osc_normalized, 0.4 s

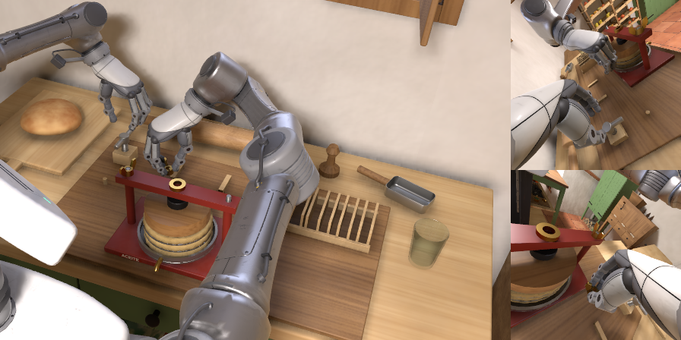R 670 73 113, 0 1 -100, -58 81 1, 9, tips 17 39 133, 25 64 136, 6 64 135, -12 59 131. L 765 234 127, 0 0 -100, -1 100 0, 36, tips 14 -24 134, 25 -77 135, 7 -77 135, -12 -78 131. Base. Camera -257 -379 929, 75 21 -62, 33 -94 7

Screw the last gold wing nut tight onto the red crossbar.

[-0.182, -0.317, 0.400, 0.024, 0.023, 0.640, 1.00, -0.006, 0.000, 0.000, 0.000, 0.000, 0.000, 0.000, -0.011, -0.006, 0.000, 0.000, 0.000, 0.000, 0.000, 0.000, 0.000, 0.000, 0.000, 0.30, 0.000, 0.000, 0.000, 0.000, 0.000, 0.000, 0.000, 0.000, 0.000, 0.000, 0.000, 0.000, 0.000, 0.000, 0.000]
